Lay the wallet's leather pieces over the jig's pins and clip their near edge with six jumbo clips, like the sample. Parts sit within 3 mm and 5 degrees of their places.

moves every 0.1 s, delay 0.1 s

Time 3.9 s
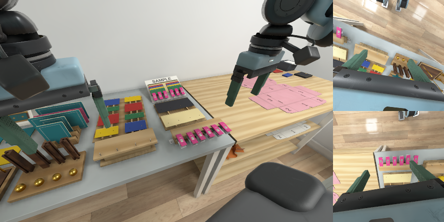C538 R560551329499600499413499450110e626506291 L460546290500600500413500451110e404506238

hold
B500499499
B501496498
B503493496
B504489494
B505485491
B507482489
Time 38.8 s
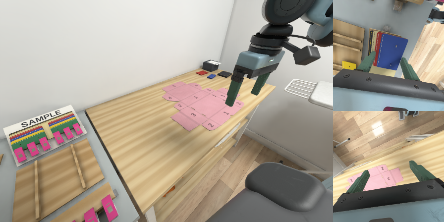C538 R560551329499600499413499450110e626506291 L387594229500600500563500423065e379544152

L452495505
L449499505500502500500
L450500506500503500500
L450500506
L450502506500502501500e493501517
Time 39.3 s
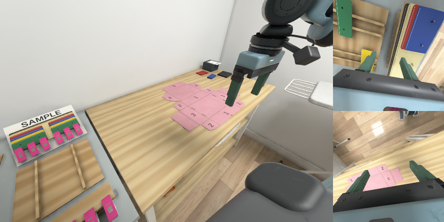C538 R560551329499600499413499450110e626506291 L360593232501600501560500420065e377545157

L450506505500502501500e493500520
L458515505500502501500
L468524504500502501500
L481524502
L492519501
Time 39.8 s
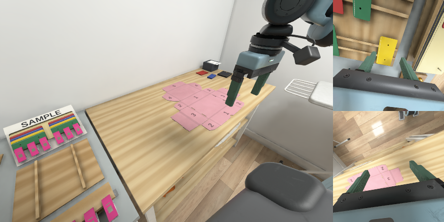C538 R560551329499600499413499450110e626506291 L340602234501600500557500418065e375547165

L498512501
L499506500
L500502500
L500501500
hold
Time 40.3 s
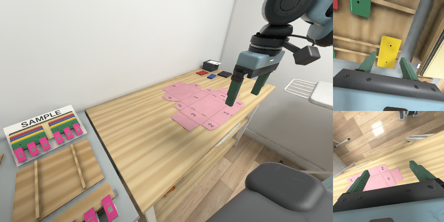C538 R560551329499600499413499450110e626506291 L340605235500600500557500418065e375548166

hold
L499507500
L498513500
L498515500
L499513499
L500508500
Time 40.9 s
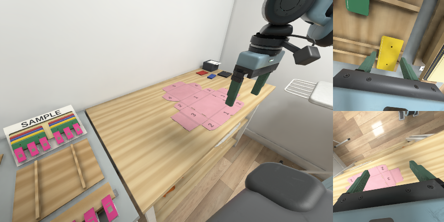C538 R560551329499600499413499450110e626506291 L339611235500600500557500418065e375549166

hold
L500501500
L500500500500500500488
hold
L500500500
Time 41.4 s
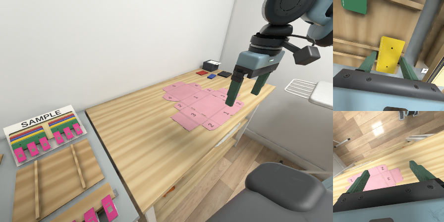C538 R560551329499600499413499450110e626506291 L339612235500600500557500418056e375549166

hold
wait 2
L500490500
L501479500
L507465499
L516457498
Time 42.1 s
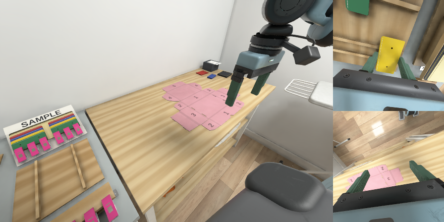C538 R560551329499600499413499450110e626506291 L339606234500600500557500418056e375547165

L531466496500498500500
L545481495
L552493494500498500500
L555499494500497499500
L555501494500497499500
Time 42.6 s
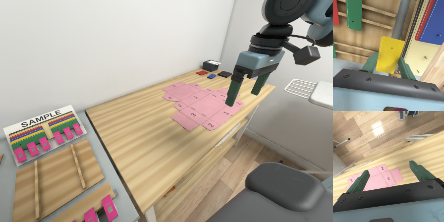C538 R560551329499600499413499450110e626506291 L361593232499600501560501420056e378544155

L555501494499498499500
L554501494499498499500
L550502494500497499500
L538505496500498499500
L525507498
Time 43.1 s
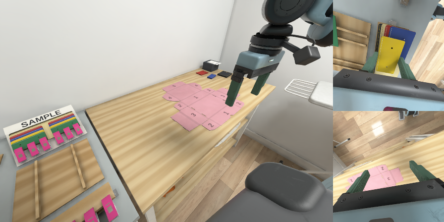C538 R560551329499600499413499450110e626506291 L389593228499600500563501423056e379544152

L512507499
L504505500
L501503500
hold
hold
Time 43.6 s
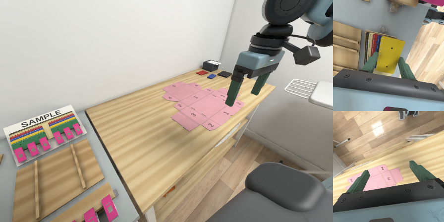C538 R560551329499600499413499450110e626506291 L394596228500600500564500423056e379544152

hold
L499500499
L499500498501499500500
L499501499
L500502499
L500503500
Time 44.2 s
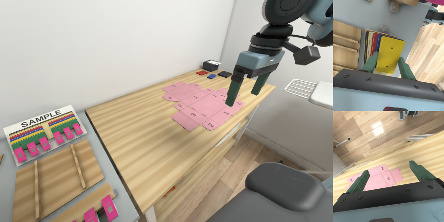C538 R560551329499600499413499450110e626506291 L393596227500600501564501423056e380544151

L500504500
L500504500
L500504500
L500503500
L500503500500500500508
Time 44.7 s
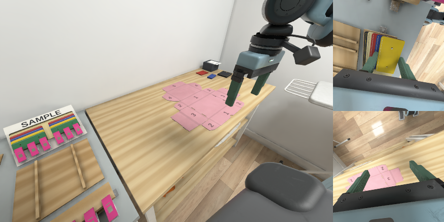C538 R560551329499600499413499450110e626506291 L393598227500600501564500423056e380544151

hold
hold
hold
L497491503500500500490
L493484508
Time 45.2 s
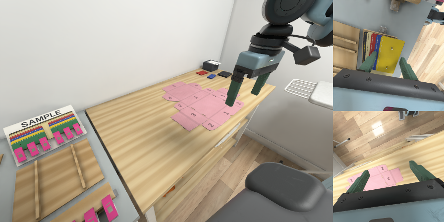C538 R560551329499600499413499450110e626506291 L393597228500600500564500423055e380544151

L482486520500501500500
L471492532500502500500e488502532
L466496539499503500500e488502537
L464498541e489501540
L465501540500502501500
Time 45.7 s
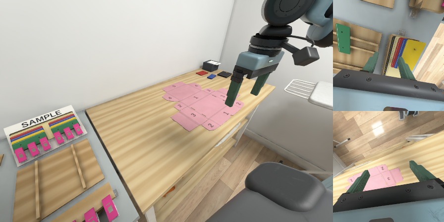C538 R560551329499600499413499450110e626506291 L378593245501600500562499421054e374545168

L464500540501502501500
L464500540501502500500
L465504539500503500500
L468514536
L474523529
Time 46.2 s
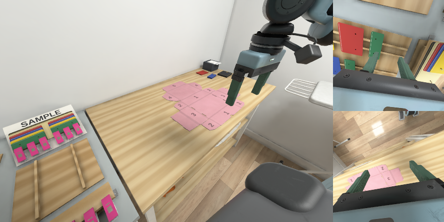C538 R560550329499600499413499450110e626506290 L359595266501600500559499419054e373547190

L484525517501501501500
L493522508
L497515502
L499508500500500501500
L500503500
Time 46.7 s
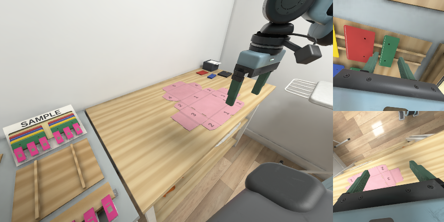C538 R560550329499600499413499450110e626506291 L354604271500600500558500418054e374550196

hold
hold
hold
L499507500
L499514500500501499500
L500516500
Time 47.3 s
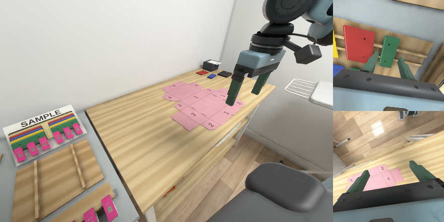C538 R560550329499600499413499450110e626506291 L354607271500600500558500418054e374551196

L500513500
L500508500
L500504500
hold
hold
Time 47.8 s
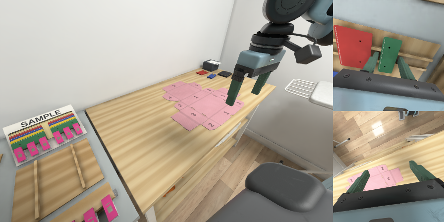C538 R560550329499600499413499450110e626506290 L354612271501600500557500418054e374553196

L500500500500500500488
hold
hold
hold
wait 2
L500491500
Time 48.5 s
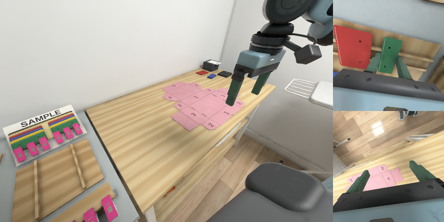C538 R560550329499600499413499450110e626506290 L354612271501600500557500418044e374553196

L500481499
L503467497
L508459492500499500500
L517465481e497484479
L527478470500498500500
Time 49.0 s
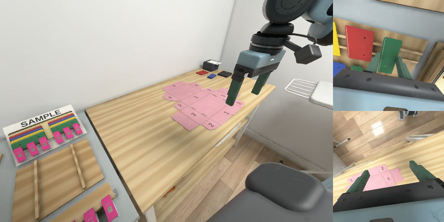C538 R560550329499600499413499450110e626506290 L357597268500600500558500418044e373547191

L532490464
L534497462500498500500
L535500462500497499500
L536501462
L536501462499498499500
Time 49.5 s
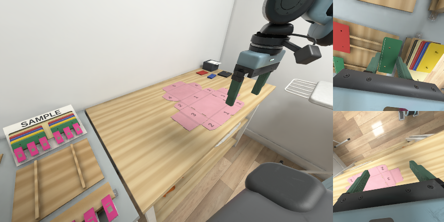C538 R560550329499600499413499450110e626506291 L375592248500600501561501421044e374545169

L535501462499498499500
L533502464500498499500
L530503467500498499500
L522505477
L513507486499499500500
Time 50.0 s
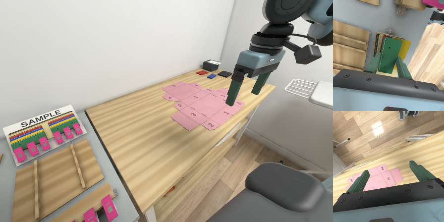C538 R560550329499600499413499450110e626506291 L392593229500600501564501423044e379544152

L506507493
L502505498
L501503500500500499500
L500501500
hold
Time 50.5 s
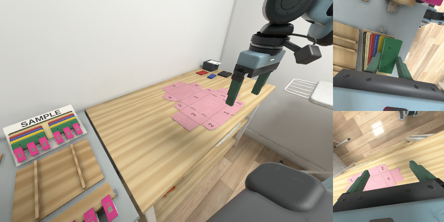C538 R560550329499600499413499450110e626506291 L395596227501600500564500423044e380544150

hold
L499500499
L499500498
L499501499
L500502500
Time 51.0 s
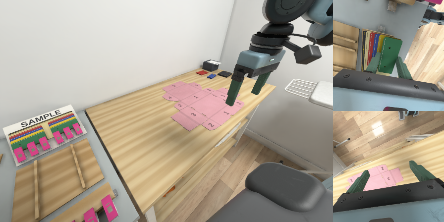C538 R560550329499600499413499450110e626506291 L394596226501600500564500423044e380544150

L500503500
L500503500
L500503500
L500504500500500500508
hold
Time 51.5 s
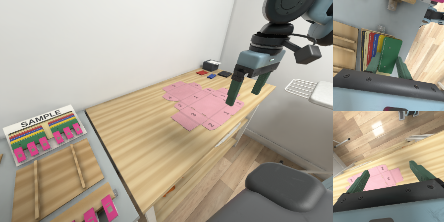C538 R560550329499600499413499450110e626506291 L394598226501600500564499423044e380544150

hold
hold
hold
hold
hold
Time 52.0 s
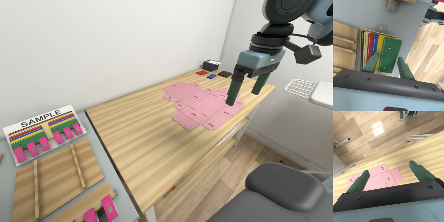C538 R560550329499600499413499450110e626506291 L394598226501600500564500423052e380544150

hold
L500493501
L501483502
L503471504
L505461507
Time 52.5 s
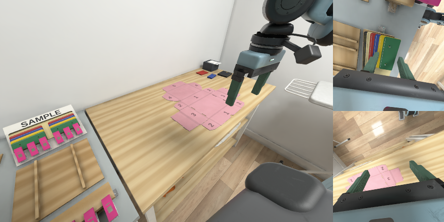C538 R560550329499600499413499450110e626506291 L395591227501600500564500423052e380543151

L506456509
L506456510e491492522
L505462510e492491521
Re500499499 L505469508e495492519
L504479505
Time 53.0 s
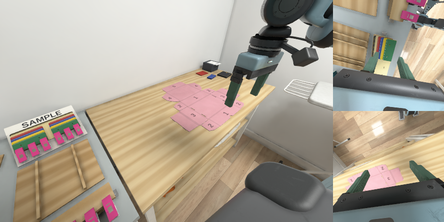C538 R560551329499600499413499450110e626506291 L398570232501600500564500423052e376541162

L502486503
L501493502
L500498501
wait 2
L500500500 B500501501
B501504504
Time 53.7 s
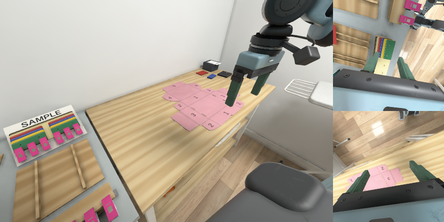C538 R560551329499600499413499450110e626506290 L398566233501600500564500423052e375539165

B503507509
B505511514
B506515519
B507518523
B509521527
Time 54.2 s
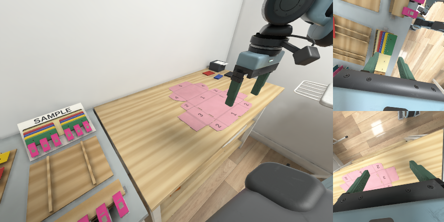C538 R560551329499600499413499450110e624506291 L398565233500600500564500423052e374539163

B510524531
B511527535
B512529538
B512532541
B513534543
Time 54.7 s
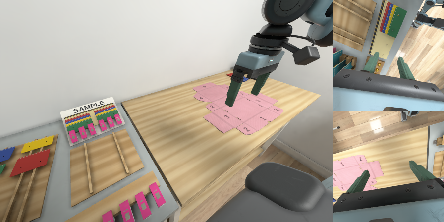C538 R560551329499600499413499450110e622506292 L398565233501600500564500423052e374539162

B514535545
B514537547
B514538549
B515539550
B515539550
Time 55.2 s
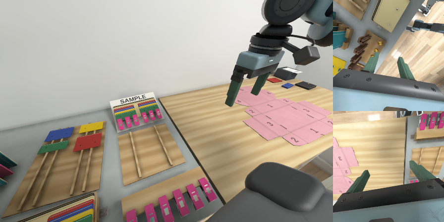C538 R560551329499600499413499450110e622506292 L398565233501600500564500423052e373539162

B515539549
B514538548
B514537548
B514535546
B514534544
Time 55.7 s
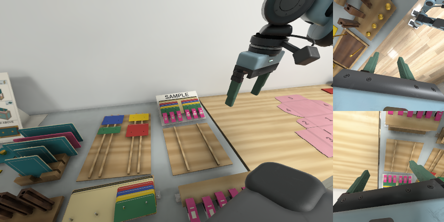C538 R560551329499600499413499450110e622506292 L398566233501600500564500423052e374539162

B513532541
B512530538
B511528536
B510525532
B509522528
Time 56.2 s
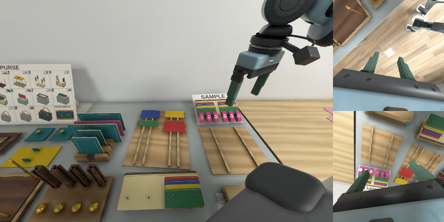C538 R560551329499600499413499450110e624506292 L398566233501600500564500423052e374539163

B507519524
B506515520
B505512515
B503508511
B502504506
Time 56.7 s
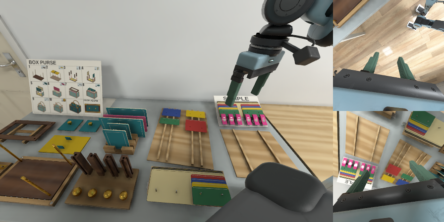C538 R560551329499600499413499450110e625506291 L398566233501600500564500423052e375539164

hold
hold
hold
hold
hold
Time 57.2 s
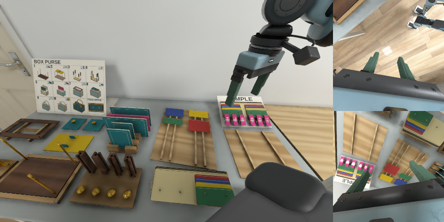C538 R560551329499600499413499450110e626506290 L398565233501600500564500423052e375539165

hold
R502501501
R504502503500500501500
R506502505e505505498
R509504507500501502500e506506496
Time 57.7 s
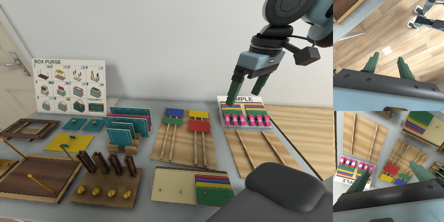C538 R561551330498600499413498450110e627507290 L398566233501600500564500423052e375539165

R512506508500501503500e509511496
R514508509500500503500e510514497
R515510511501499503500e510516497
R515512512501499504500e510519497
R515515512500499504500e510521498
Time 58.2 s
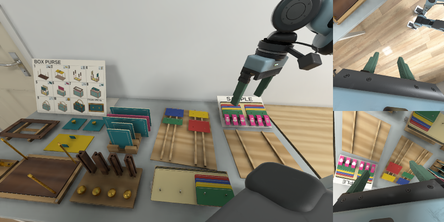C538 R568556335493600500414493450110e632516288 L398566233501600500564500423052e375539165

R515518513499498504500e509523500
R514522513499497504500e508526501
R511525513499496504500e506530504
R507526513500495504500e504529505
R503528513500493504500e501528507
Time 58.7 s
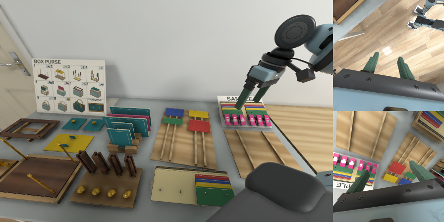C538 R575567342484599498418485445110e636530290 L398565233501600500564500423052e375539165

R498529513499492503500e498528510
R494530512499491502500e494527515
R490530512500489501500e493528515
R486528512501488501500
R482527512501487500500e486524519
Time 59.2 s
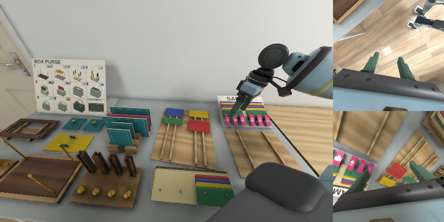C538 R572583349480598494430481431110e632547297 L398566233501600500564500423052e375539165

R480524511501486499500e485512518
R476521512502484498500e482509520
R476519511503485498500e481507520
R478516510503486497500e481508518
R479512510503486496500e480506518
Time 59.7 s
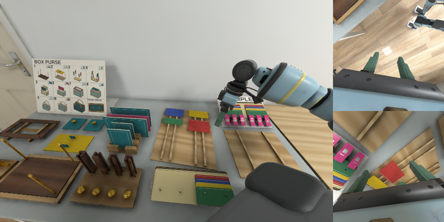C538 R560595355485598492451485414110e623552308 L398566233501600500564499423052e375539165

R480510509503487496500e482500516
R482508508504488496500e482499515
R484505508504489496500e483499513
R486504507503490496500e484497512
R488502507503492496500e488496509
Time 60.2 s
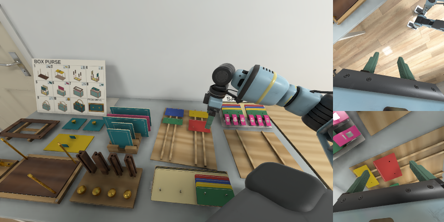C538 R550600360494600496472494404110e613552316 L398566233501600500564500423052e375539165

R491501506503493496500e490497507
R493500504502494497500e491497506
R496500503501497498500e494497504
R498501502501498499500
R499500501
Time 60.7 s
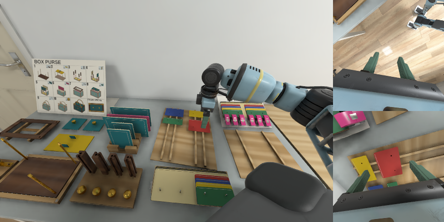C538 R546600363500600499482500402110e609551318 L398566233501600500564500423052e375539165

hold
hold
R498507500500500500479
R497515499
R496522499
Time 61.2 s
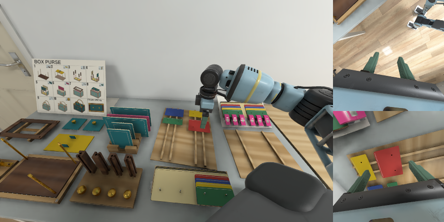C538 R545603363500600500483500401092e608552319 L398566233501600500564500423052e375539165

R495524500501499501500
R497520500
R499512500500500500500
R499506500
R499503500
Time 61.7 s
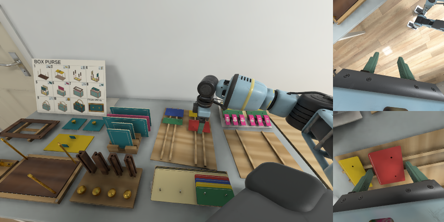C538 R543612363500600500483500401089e608555319 L398566233501600500564500423052e375539165

hold
hold
R501500500500500500488
hold
R500500500
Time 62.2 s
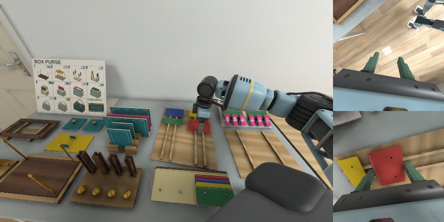C538 R543612363500600500483500401080e608555319 L398566233501600500564500423052e375539165

hold
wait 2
R500492500
R499482499
R497468497
R494460492
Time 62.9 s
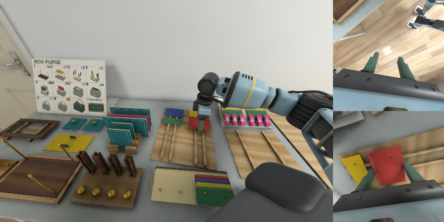C538 R543604362500600500484500401080e608553319 L398566233501600500564500423052e375539165

R485466481500499500500e497487503
R476477470
R471488464500499500500
R469496461499498500500
R469500460
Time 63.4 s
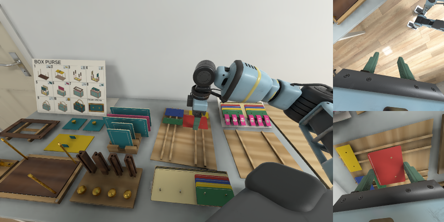C538 R530593346500600501486500401080e603550322 L398566233501600500564500423052e375539165

R469501461500499500500
R469501461500499500500e477501510
R469500460499498500500e475500510
R469500461e470502510
R469500461500499500500e466503510
